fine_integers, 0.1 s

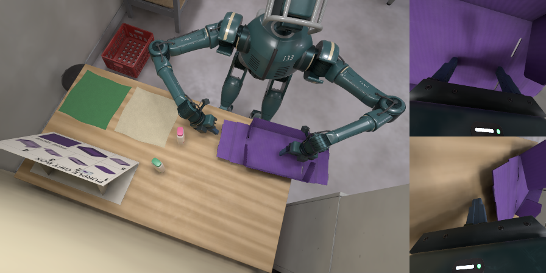R 444 -129 839, -7 65 -76, -8 75 65, 0. L 438 236 838, 1 -12 -99, -11 99 -12, 89. Base. Camera 867 -98 1883, -34 -6 -94, -32 94 5
44416,-12913,83909,1546,-29080,-10770,0,43787,23582,83833,-1677,31261,-1843,8868,0,0,0

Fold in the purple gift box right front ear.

44526,-12769,83838,1540,-29076,-10756,0,43762,23721,83117,-1683,31281,-1998,8894,5,2,1
